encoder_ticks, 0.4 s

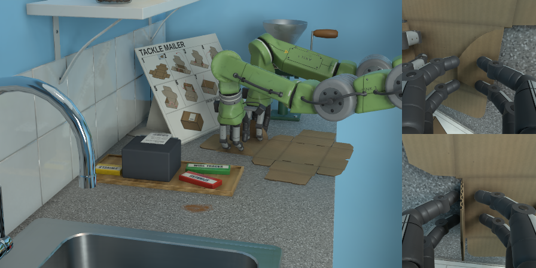R joints -6 18 49 38 135 127 48, 615 -145 17, 6 1 -100, -5 100 1, 19, tips 18 -20 147, 18 15 145, -18 22 147, -18 -20 147. L joints -13 36 23 44 162 118 69, 634 -28 25, 1 -39 -92, -4 92 -39, 21, tips 19 17 145, 18 -20 146, -18 -20 147, -18 16 146. Torso joints 739. Base. Camera 120 1424 532, 37 -88 -30, -92 -40 1
1985,2252,2605,2482,3582,3498,2589,19,18,-20,147,18,15,145,-18,22,147,-18,-20,147,1900,2456,2313,2543,3896,3393,2837,21,19,17,145,18,-20,146,-18,-20,147,-18,16,146,739,0,0,2048

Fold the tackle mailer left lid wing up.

1980,2250,2582,2488,3594,3471,2612,55,18,-20,147,18,51,151,-18,22,148,-18,-20,147,1900,2466,2301,2534,3904,3378,2842,28,18,25,148,18,-20,146,-18,-20,147,-18,21,147,738,0,0,2048
